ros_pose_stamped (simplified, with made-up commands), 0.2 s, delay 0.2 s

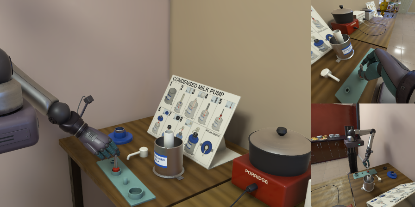R 436 89 98, 60 9 -79, 16 -99 1, 6, tips 15 32 124, 15 62 125, 6 44 74, -10 40 66, -21 39 59. Base. Camera -54 -857 644, 55 77 -33, 81 -58 0
pose: {position: {x: 0.4362, y: 0.0892, z: 0.0977}, orientation: {x: -0.943, y: -0.077, z: -0.323, w: 0.024}}
gripper: {position: 0.0062}
thumb: {thumb_x: 0.0150, thumb_y: 0.0318, thumb_z: 0.1242}
index: {index_x: 0.0153, index_y: 0.0621, index_z: 0.1254}
middle: {middle_x: 0.0064, middle_y: 0.0438, middle_z: 0.0738}
ring: {ring_x: -0.0099, ring_y: 0.0401, ring_z: 0.0657}
little: {little_x: -0.0210, little_y: 0.0395, little_z: 0.0591}
base: {forward: 0.0000, left: 0.0000, turn_left: 0.000}

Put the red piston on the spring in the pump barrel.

pose: {position: {x: 0.4360, y: 0.0892, z: 0.0977}, orientation: {x: -0.943, y: -0.077, z: -0.323, w: 0.024}}
gripper: {position: 0.0004}
thumb: {thumb_x: 0.0150, thumb_y: 0.0349, thumb_z: 0.1243}
index: {index_x: 0.0156, index_y: 0.0584, index_z: 0.1256}
middle: {middle_x: 0.0064, middle_y: 0.0437, middle_z: 0.0735}
ring: {ring_x: -0.0100, ring_y: 0.0408, ring_z: 0.0653}
little: {little_x: -0.0214, little_y: 0.0395, little_z: 0.0586}
base: {forward: -0.0001, left: 0.0000, turn_left: 0.000}
